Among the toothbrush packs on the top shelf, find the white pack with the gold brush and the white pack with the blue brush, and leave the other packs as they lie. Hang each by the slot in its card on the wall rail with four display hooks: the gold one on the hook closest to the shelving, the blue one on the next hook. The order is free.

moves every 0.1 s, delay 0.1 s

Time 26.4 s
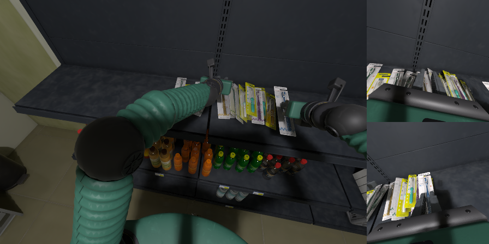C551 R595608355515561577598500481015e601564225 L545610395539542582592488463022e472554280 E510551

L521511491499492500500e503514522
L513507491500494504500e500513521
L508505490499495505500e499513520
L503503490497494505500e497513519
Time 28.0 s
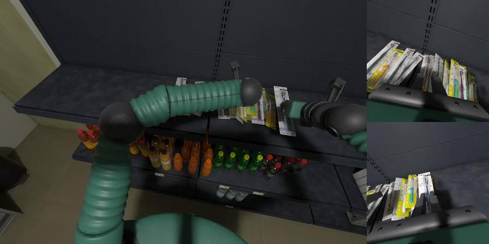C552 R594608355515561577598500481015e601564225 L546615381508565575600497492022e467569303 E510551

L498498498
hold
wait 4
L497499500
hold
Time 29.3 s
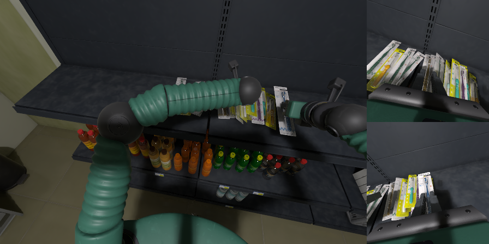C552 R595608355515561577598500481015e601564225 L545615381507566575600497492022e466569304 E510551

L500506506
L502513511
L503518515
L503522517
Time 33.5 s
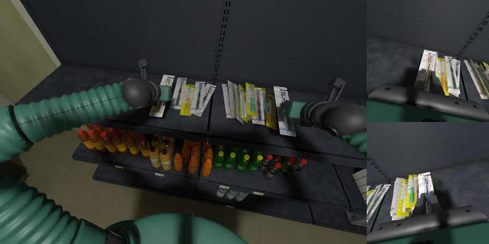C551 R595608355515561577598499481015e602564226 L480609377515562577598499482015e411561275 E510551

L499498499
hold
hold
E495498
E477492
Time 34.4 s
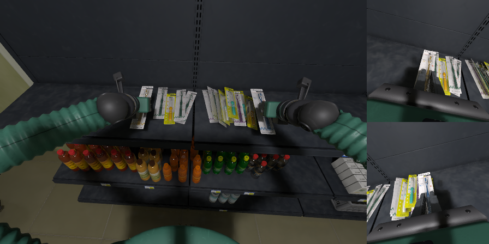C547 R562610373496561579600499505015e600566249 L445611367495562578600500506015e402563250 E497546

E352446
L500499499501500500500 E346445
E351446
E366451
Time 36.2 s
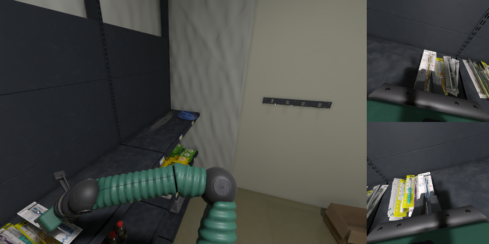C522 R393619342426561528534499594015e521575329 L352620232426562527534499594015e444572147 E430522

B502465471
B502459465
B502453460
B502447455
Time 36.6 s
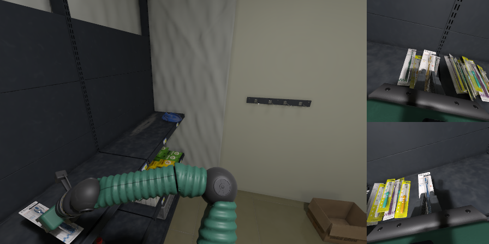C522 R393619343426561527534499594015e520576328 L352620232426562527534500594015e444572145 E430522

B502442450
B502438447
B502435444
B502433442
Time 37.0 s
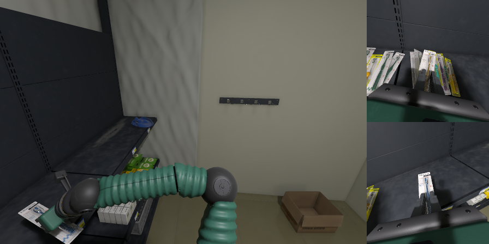C522 R393619342426562527534499594015e522575329 L352620232426562527534500594015e444572147 E430522

B502431441
B502430440
B502430440
B502432441
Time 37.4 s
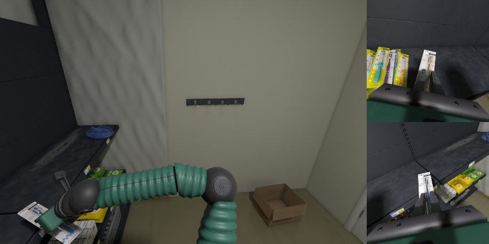C522 R393619342426562527534499594015e518575325 L352620231426562527534500594015e444572141 E430522

B502434443
B502437446
B502441449
B502446453
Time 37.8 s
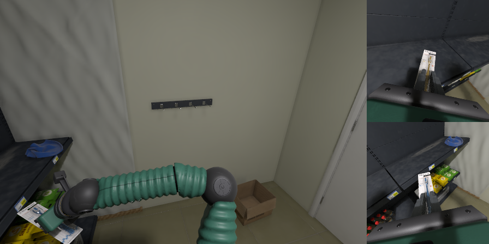C522 R393619341426561527534500594015e518575324 L352620231426562526534500594015e444572141 E430522

B502451458
B502457464
B502464469
B502471475
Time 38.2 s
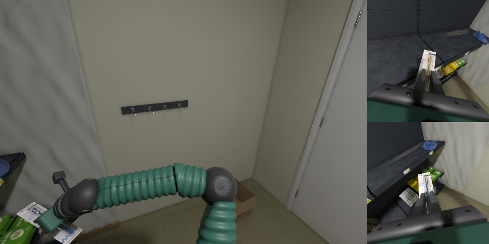C522 R392619341426561527534500594015e519575325 L352619230426562526534500594015e443572142 E430522

B502479482
B501486488
hold
B503497496
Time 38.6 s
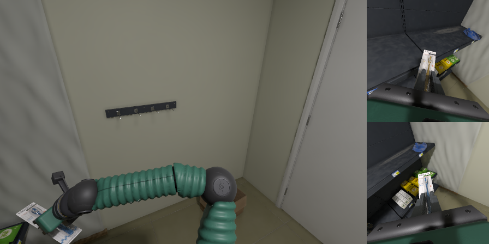C523 R392619340426561527534500594015e520575326 L351620230426562526534500594015e443572143 E430522

B508494491
B514488484
B520482477
B526476471
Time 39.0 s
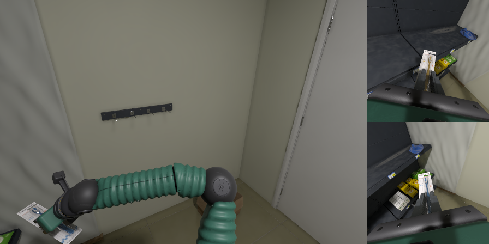C522 R392619342426561528534499594015e521575329 L352620232426561527534499594015e444572146 E430522

B531472465
B535468459
B539465454
B542461449
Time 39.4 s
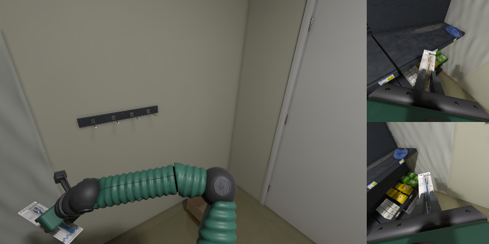C522 R393619342426561527534499594015e521576327 L352620232426562527534500594015e446572144 E430522

B545458445
B548455443
B550453441
B550452439
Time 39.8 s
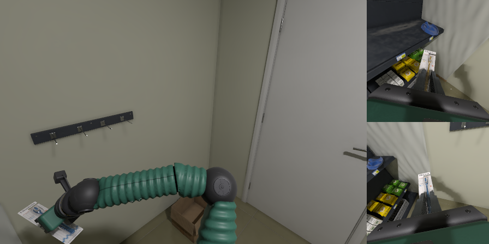C522 R393619342426561527534499594015e522575329 L352620232426562527534500594015e443572148 E430522

B550452439
B550452440
B549454441
B548456443
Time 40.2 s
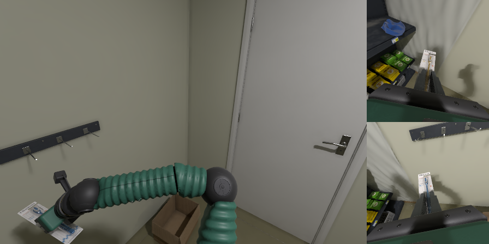C522 R393619342426561527534500594015e522575328 L352620231426562527534500594015e443572146 E430522

B545458446
B542461450
B538465455
B534469460
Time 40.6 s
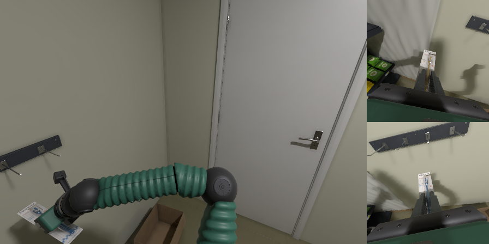C522 R393619341426562527534500594015e522575327 L352620231426562526534500594015e443572145 E430522

B529473465
B524478471
B519483478
B513489485
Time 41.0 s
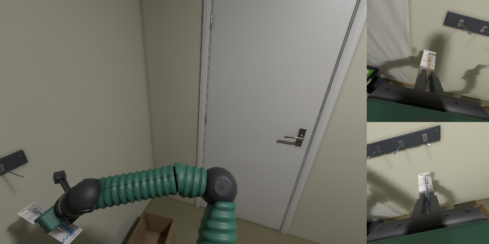C522 R393619341426562527534500594015e521575326 L352620231426562526534500594015e445572143 E430522

B507494492
hold
hold
hold
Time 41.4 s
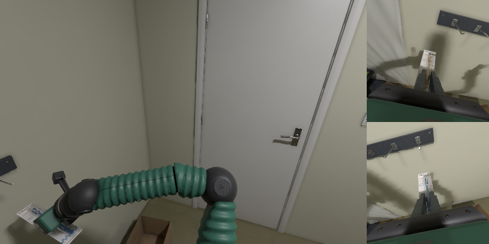C522 R392619341426561527534500594015e521575327 L352620230426562527534500594015e443572145 E430522

hold
hold
hold
hold
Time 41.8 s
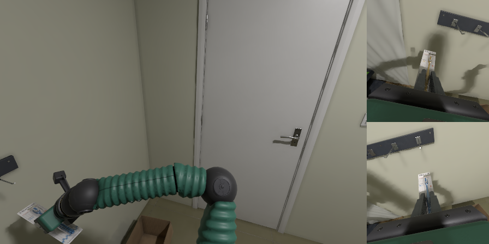C522 R392619342426561527534500594015e521575328 L352620231426562527534500594015e443572146 E430522

hold
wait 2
E502500
E516501
E543504
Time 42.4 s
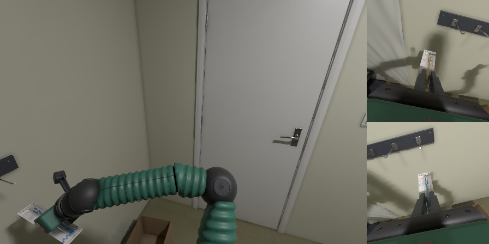C522 R393619342426561527534500594015e521575328 L352620231426562527534500594015e443572146 E430522

E577508
E608511
E630513
E640513
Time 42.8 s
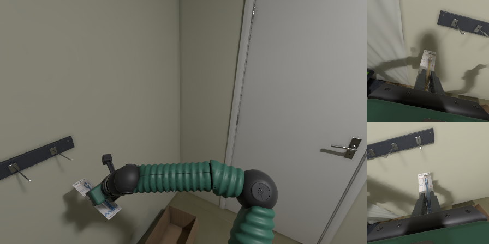C524 R428618367436561547559500581015e548575318 L359619272436562546558500581015e423571165 E446524

E638513
E622512
E595509
E559506
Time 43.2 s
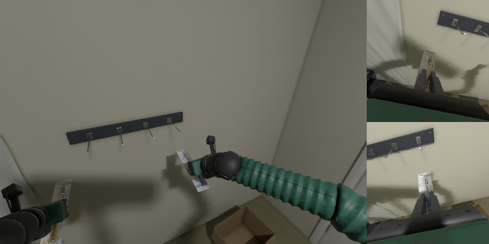C527 R519617383474561574594500534015e591573275 L408618343473562574594500534015e401570219 E480527

hold
hold
hold
hold
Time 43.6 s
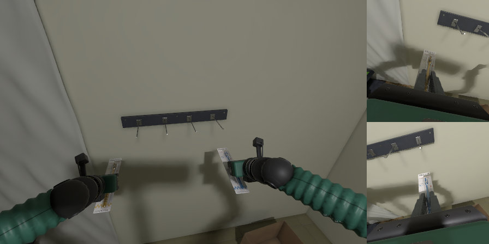C528 R550617376489561578599499514015e598573256 L433617359489562578599500514015e401569239 E492528

hold
hold
L500498500502500500500
L501498501503500501500
L501499503506500501500
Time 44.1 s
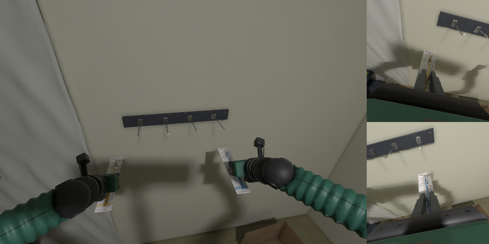C528 R550617375489561578599499514015e598573255 L434617360489560579599500514015e401569239 E492528

L501498505509500501500
L501498506513500502500
L502498508515500503500
L503498509517500503500
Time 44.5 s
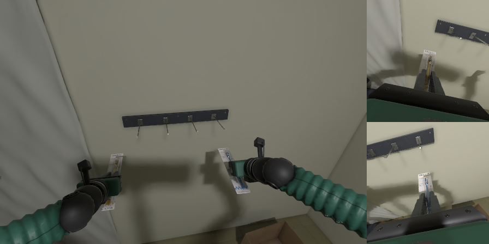C528 R550617376489561578599499514015e598573256 L434617363487548587599501514015e402568238 E492528

L503498510518500503500
L504497511519500502500
L504496510520500502500
L504496509520500503500
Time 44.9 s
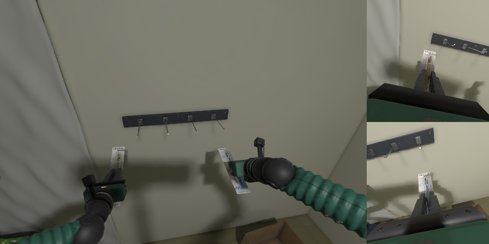C528 R550617376489561578599500514015e598573256 L436617368486523596599500515015e398574245 E492528

L504496509520500503500
L504497509520500503500
L503497509520499503500
L503497508519499503500
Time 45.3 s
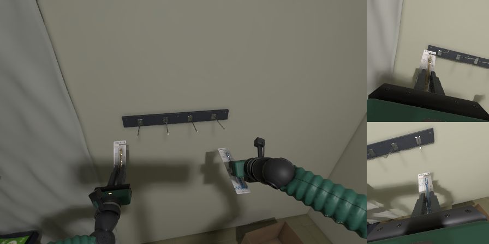C528 R550617375489561578599499514015e598573255 L438616372485491598599500515015e391590262 E492528

L504497508519499504500
L503497508519499504500
L503497507519500503500
L503498506518500503500
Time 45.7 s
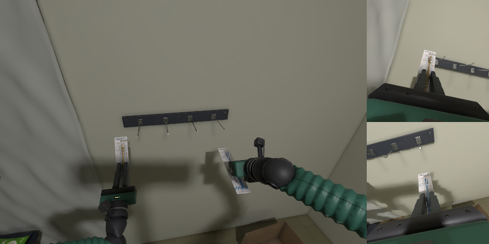C528 R550617375489561578599499514015e598573255 L439616376485467593599500515015e392600271 E492528

L503498505517500503500
L503498504514500502500
L502498503511499502500
L501498501508499501500
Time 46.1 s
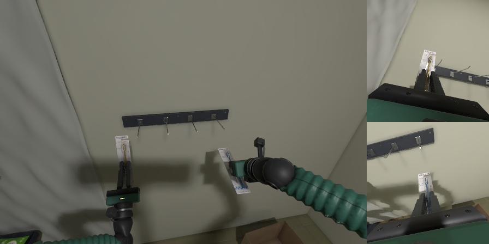C528 R550617375489561578599499514015e598573255 L441615378487447584599500515015e395611280 E492528

L501498500505500501500
hold
hold
hold
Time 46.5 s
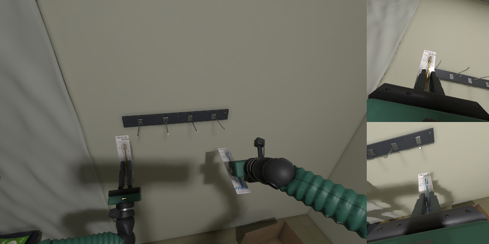C528 R550617375489561578599500514015e598573255 L441615379488442580599500516015e397614283 E492528

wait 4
L500498499
hold
hold
L503499500
L506498501
L512498502
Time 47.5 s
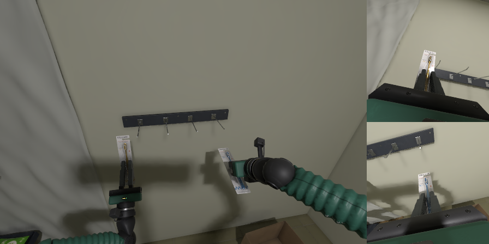C528 R550617375489561578599499514015e598573255 L442615379488442580599500516015e397614284 E492528

L517498503e512502511
L520498505e516503514
L521498506
L518500506
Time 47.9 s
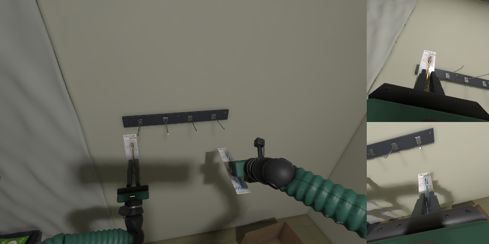C528 R550617375489561578599499514015e598573255 L449615381487441580599500516015e402615288 E492528

L512501506
L506501506500500500500
L502501507
L499502507
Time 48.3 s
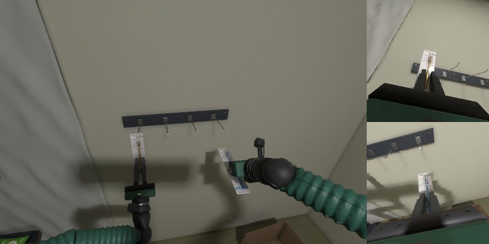C528 R550617375489561578599500514015e598573255 L454616385487442580599500516015e406617292 E492528

L498503507
L498503506
L498503506501500500500
L498502508
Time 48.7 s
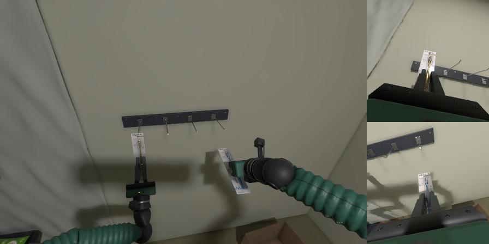C528 R550617375489561578599500514015e598573255 L454618388487441580599500516015e407619293 E492528

L498502509502500501500
L497501510503500501500
L497501511505500501500
L496500511505500502500
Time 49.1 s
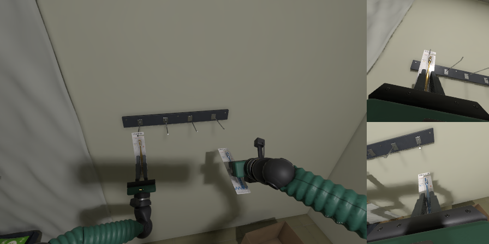C528 R550617375489561578599500514015e598573255 L453619393488438577599501516015e410622295 E492528

L497500511505500502500
L496500512506500502500
L496500512506500502500
L497500512506500501500
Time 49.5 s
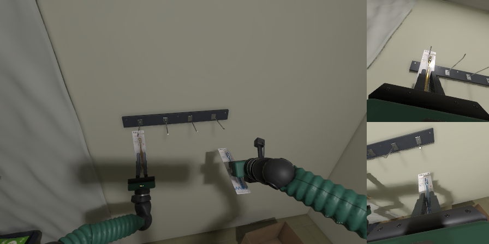C528 R550617375489561578599500514015e598573255 L451620398490431572599502516015e414627297 E492528

L497500511506500501500
L497500510505500501500
L497500508503500501500
L498499505502500501500
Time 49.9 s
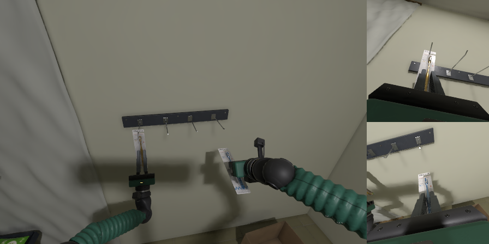C528 R550617375489561578599500514015e598573255 L451621403491425566599503516015e420633300 E492528

L499499503502500501500
hold
hold
hold
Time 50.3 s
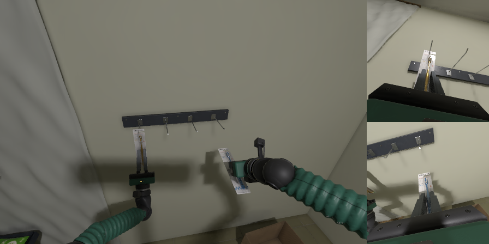C528 R550617375489561578599500514015e598573255 L450621405492424564599503516015e423635301 E492528

L499498498500500500525
hold
hold
hold
L499498497
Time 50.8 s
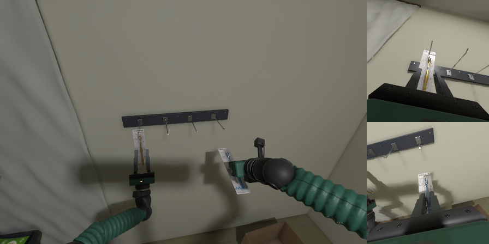C528 R550617375489561578599500514015e598573255 L450621405492424564599504516040e423635301 E492528

L500499494
L500500488
L500500482499500499500
L498501479497500499500
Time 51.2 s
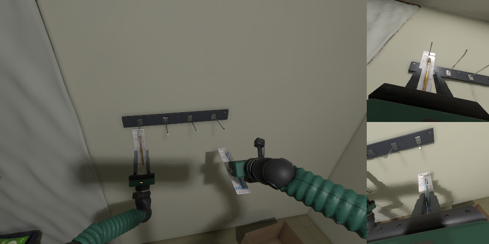C528 R550617375489561578599500514015e598573255 L450621403492424564599504516040e421634300 E492528

L495502477494499498500
R498498499501500500500 L491502478490499497500
R496498500502500500500 L486503482486499497500
R493498501505500500500 L483504485484499496500
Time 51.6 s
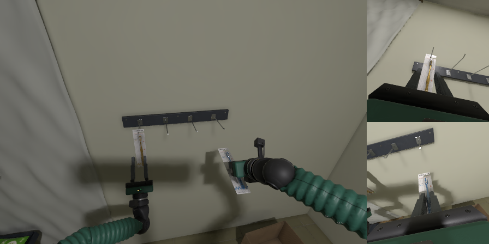C528 R550617375489561578599500514015e598573255 L449623394489431571599502517040e411628296 E492528

R489498502508500501500 L481505485483499495500
R486497504511500502500 L481505485483499495500
R481497505514500502500 L481505485483498496500
R477499505516499502500 L482506486482498496500
